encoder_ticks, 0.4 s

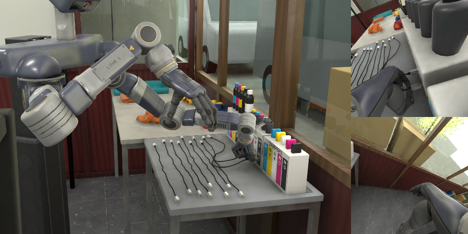R joints 48 95 -56 97 72 -97 43, 519 -213 396, 0 0 -100, 100 0 0, 96, tips 15 -12 123, 21 106 124, 4 106 125, -13 107 122, -28 104 102. L joints 30 55 -43 38 0 -90 131, 586 478 29, 31 10 -95, 61 -78 12, 0, tips 16 -38 106, 19 -53 108, 7 -46 62, -10 -43 56, -22 -41 51. Torso joints 608. Base. Camera 795 -1157 692, -31 91 -28, 95 32 0
2595,3134,1407,3150,2864,940,2540,96,15,-12,123,21,106,124,4,106,125,-13,107,122,-28,104,102,2391,2673,1563,2476,2043,1029,3540,0,16,-38,106,19,-53,108,7,-46,62,-10,-43,56,-22,-41,51,608,0,0,2048

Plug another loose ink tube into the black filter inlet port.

2592,3134,1404,3146,2862,942,2539,96,15,-12,123,21,106,124,4,106,125,-13,107,122,-28,104,102,2390,2676,1563,2474,2036,1046,3551,0,22,-62,88,25,-30,89,7,-46,63,-10,-43,55,-22,-42,50,608,0,0,2048
